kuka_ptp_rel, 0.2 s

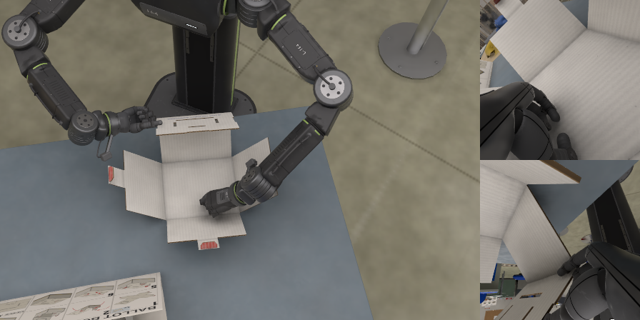R joints 74 25 -90 86 148 -72 126, 395 80 146, -38 91 18, -61 -9 -79, 40, tips 9 2 106, 14 73 107, 6 37 56, -8 35 50, -18 34 45. L joints 84 64 -109 90 124 -41 -60, 500 285 -2, -4 -2 -100, -44 90 0, 9, tips 15 -24 88, 15 -55 89, 6 -36 61, -8 -34 54, -17 -33 49. Torso joints 665. Base. Camera 1065 474 1489, -43 -11 -90, -36 93 6

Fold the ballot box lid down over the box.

R: GRIP(39.8)
R: SET_thumb({thumb_x -0.2, thumb_y 6.4, thumb_z 0.8})
R: SET_index({index_x -0.2, index_y -6.5, index_z 0.9})
R: SET_middle({middle_x 0.1, middle_y -0.2, middle_z 0.8})
R: SET_ring({ring_x 0.0, ring_y -0.3, ring_z 0.7})
L: GRIP(12.1)
